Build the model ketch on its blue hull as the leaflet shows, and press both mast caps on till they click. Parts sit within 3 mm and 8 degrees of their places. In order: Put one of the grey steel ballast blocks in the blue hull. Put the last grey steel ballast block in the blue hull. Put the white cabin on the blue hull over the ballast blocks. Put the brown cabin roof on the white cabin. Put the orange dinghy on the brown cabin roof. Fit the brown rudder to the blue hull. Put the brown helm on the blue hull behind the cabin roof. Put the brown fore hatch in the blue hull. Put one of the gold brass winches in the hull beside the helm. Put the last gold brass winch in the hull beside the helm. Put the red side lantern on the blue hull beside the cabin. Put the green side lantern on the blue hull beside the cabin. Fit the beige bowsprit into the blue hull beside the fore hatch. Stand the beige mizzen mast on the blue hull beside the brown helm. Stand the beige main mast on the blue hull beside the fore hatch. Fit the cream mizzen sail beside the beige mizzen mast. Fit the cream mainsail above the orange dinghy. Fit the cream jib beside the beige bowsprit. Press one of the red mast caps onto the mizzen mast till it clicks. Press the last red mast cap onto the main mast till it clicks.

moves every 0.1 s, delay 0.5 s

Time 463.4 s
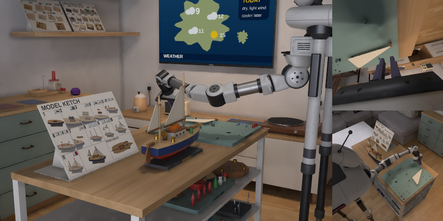C511 R510604805529583548416498554015e557568715

hold
hold
hold
hold
hold
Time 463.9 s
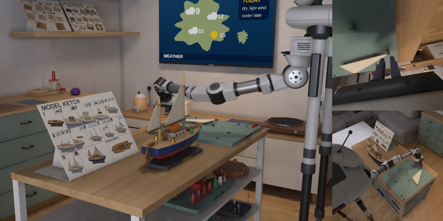C511 R509613808531582548416500554015e559568721

R497506500
R496511500
R497513501
R499512501
hold
R500503500
hold
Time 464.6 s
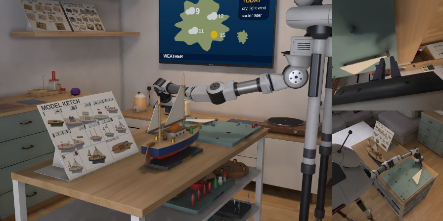C511 R508615808531582548416500554015e559568721

hold
R500500500500500500485
hold
hold
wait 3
R500498500
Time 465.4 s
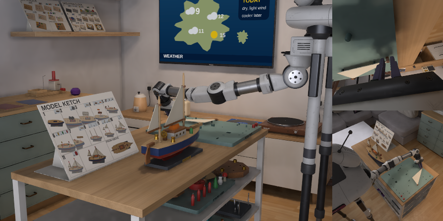C511 R507619808531582548416500554015e560568723

R500491500
R499482500
R500469498501500501500
R501459494501500502500
R504455483503500504500
R507458472505500507500e494516450
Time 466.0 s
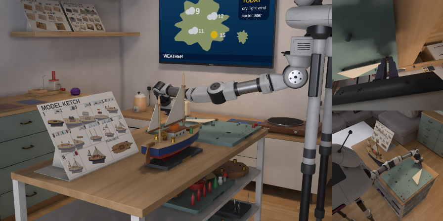C511 R507618808531582548416500554008e560568723

R509465462507500510500
R511469457508500511500
R512472454508500511500
R513473454508500511500
R513473454508500511500
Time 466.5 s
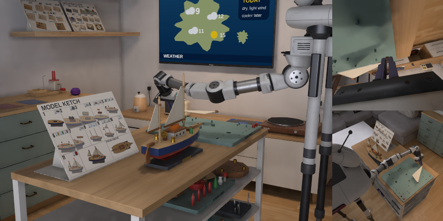C511 R508602805528582550416496554007e557566714

R512472455508500512500
R512472454508500512500
R512472454508500511500
R513472454508500511500
R513472455508501512500
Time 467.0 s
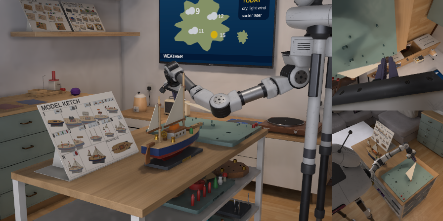C511 R514586784511579561419472551007e559578685

R513472455508501512500
R512471454508500512500
R513471454508500512500
R513471454508500512500e523513481
R513471454508500511500
